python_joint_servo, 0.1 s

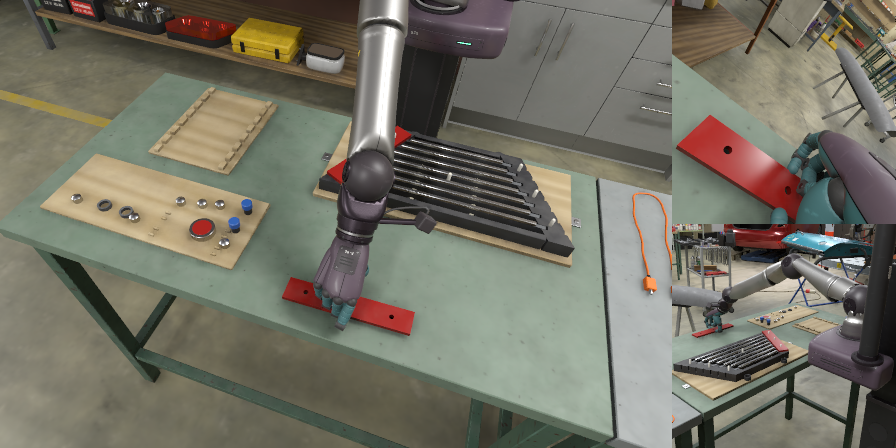R joints 11 80 31 44 -52 26 25, 817 23 860, 0 0 -100, 100 1 0, 23, tips 16 20 106, 17 73 107, 6 43 71, -10 40 63, -21 39 57. Torso joints 760. Base. Camera 1173 93 1525, -61 -17 -77, -32 95 4
arm.servo_j([0.186, 1.405, 0.537, 0.768, -0.904, 0.461, 0.442])
arm.gripper.move(0.023)
arm.move_thumb(0.016, 0.020, 0.106)
arm.move_index(0.017, 0.073, 0.107)
arm.move_middle(0.006, 0.043, 0.071)
arm.move_ring(-0.010, 0.040, 0.063)
arm.move_little(-0.021, 0.039, 0.057)
torso.move(0.760)
base.move(0.000, 0.000, 0.000)

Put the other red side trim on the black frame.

arm.servo_j([0.200, 1.357, 0.563, 0.796, -0.911, 0.494, 0.442])
arm.gripper.move(0.008)
arm.move_thumb(0.017, 0.026, 0.105)
arm.move_index(0.018, 0.067, 0.106)
arm.move_middle(0.006, 0.043, 0.069)
arm.move_ring(-0.010, 0.040, 0.061)
arm.move_little(-0.020, 0.040, 0.054)
